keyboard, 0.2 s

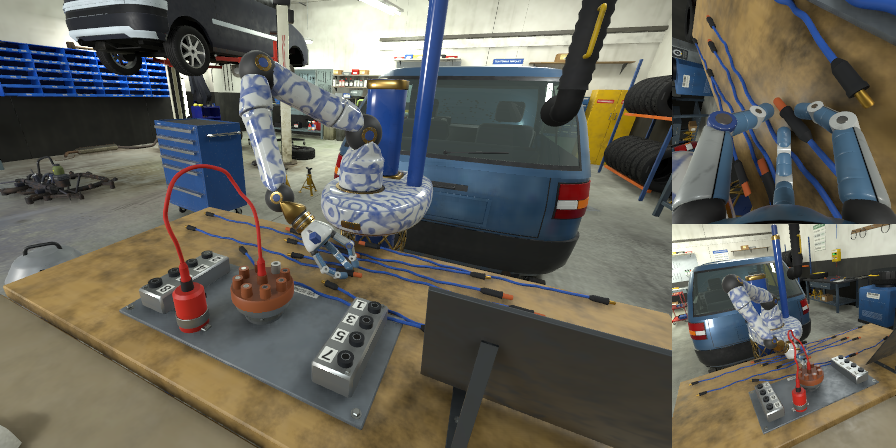R 44 410 672, 72 64 -26, -60 77 23, 27, tips 0 -22 147, 19 11 147, -18 11 147. Base. Camera 432, 1 39 92, 100 -3 0

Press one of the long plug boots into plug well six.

> a6 w1 x8 thumb 0 7 0 index -5 -3 0 middle 5 -4 0
